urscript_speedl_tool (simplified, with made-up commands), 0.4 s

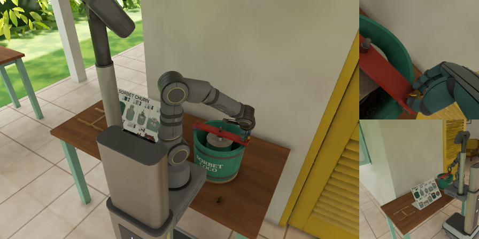R 293 731 874, 0 100 -1, 53 1 85, 19, tips 13 25 103, 17 55 105, 4 58 105. Base. Camera 1700, 0 59 81, 100 -1 0

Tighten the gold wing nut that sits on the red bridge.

speedl(in_tool([0.002, 0.005, 0.000, -0.01, 0.00, 1.01]), a=5)
rq_move(173)
set_thumb([0.000, -0.002, 0.000])
set_index([0.000, 0.000, 0.000])
set_middle([0.000, 0.000, 0.000])
set_base([0.000, 0.000, 0.000])
